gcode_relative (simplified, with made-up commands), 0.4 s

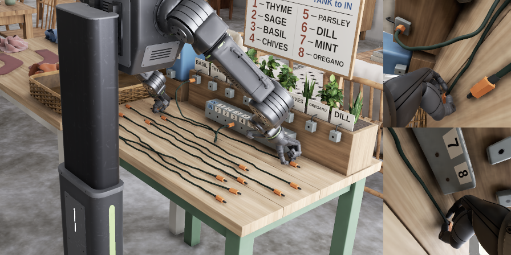R 516 -237 1, 1 -41 -91, 100 4 0, 5, tips 14 27 90, 15 52 92, 6 36 62, -8 34 55, -18 33 50. L 443 391 2, -8 40 -91, -98 -20 0, 5, tips 15 -27 90, 15 -52 92, 5 -36 62, -8 -34 56, -18 -33 50. Base. Camera -832 -1236 826, 61 68 -39, 75 -65 4

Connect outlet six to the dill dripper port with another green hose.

T1 G91 G1 X-0.3 Y0.1 Z-2.1 A0.0 B0.0 C0.0 S5.4
T2 G91 G1 X-0.2 Y-0.3 Z-1.9 A0.0 B0.0 C0.0 S5.3
